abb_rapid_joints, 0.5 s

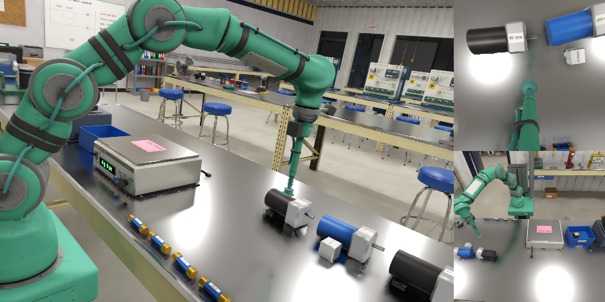R joints 21 27 10 67 -26 90 -48, 640 -225 124, -1 1 -100, 0 -100 -1, 40. Torso joints 532. Camera -67 -669 459, 69 67 -28, 72 -68 13
MoveAbsJ [21.3,27.4,10.4,67.2,-26.3,90.0,-48.0], vmax, fine, tool0;
g_MoveTo 40.0;
Set_torso [532.2];

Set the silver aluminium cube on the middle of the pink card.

MoveAbsJ [29.2,42.9,4.7,51.1,-29.9,97.7,-58.9], vmax, fine, tool0;
